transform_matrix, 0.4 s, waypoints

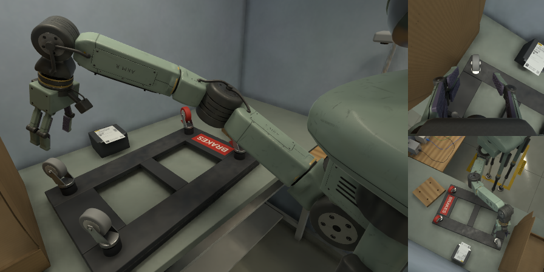R 615 573 239, 24 34 -91, 82 -57 0, 70. Base. Camera 18 380 511, 82 -29 -50, -34 -94 -1
matrix: 0.515 0.823 0.239 0.615 0.749 -0.568 0.342 0.573 0.418 0.003 -0.909 0.239; gripper: 0.070
base: 0.000 0.000 0.000

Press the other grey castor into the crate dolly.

done
